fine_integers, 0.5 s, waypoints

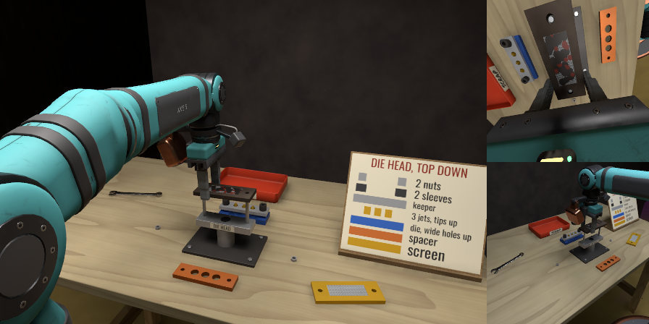R 486 -163 152, -2 -4 -100, -90 43 0, 54. Base. Camera -254 -149 519, 92 -11 -38, -12 -99 0
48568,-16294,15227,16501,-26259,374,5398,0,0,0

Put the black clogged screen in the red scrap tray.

52948,-17536,18861,16484,-26184,430,4400,18,6,1
